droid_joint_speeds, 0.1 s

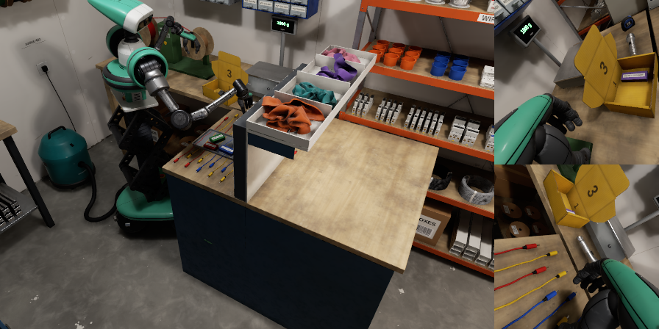R joints 12 46 18 98 75 -91 -63, 453 -416 984, 16 -9 -98, 51 86 0, 62, tips 15 8 125, 22 84 126, 4 85 125, -12 85 121, -27 88 109. L joints 28 26 2 130 44 -108 3, 437 217 1100, 7 -3 -100, -91 41 -7, 35, tips 15 -22 124, 21 -71 126, 4 -72 125, -12 -72 121, -27 -74 109. Torso joints 318. Base. Camera -411 -1876 1982, 40 66 -63, 86 -51 1

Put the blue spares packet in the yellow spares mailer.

[-0.80, -0.13, 1.07, 0.18, -0.13, -0.04, 0.15, 0.36, 0.000, 0.000, 0.000, 0.000, 0.000, 0.000, 0.000, 0.000, 0.000, 0.000, 0.000, 0.000, 0.000, 0.000, 0.000, -0.01, 0.00, 0.00, 0.00, 0.00, 0.01, 0.00, 0.64, 0.000, 0.000, 0.000, 0.000, 0.000, 0.000, 0.000, 0.000, 0.000, 0.000, 0.000, 0.000, 0.000, 0.000, 0.000, 0.003, 0.000, 0.000, 0.00]
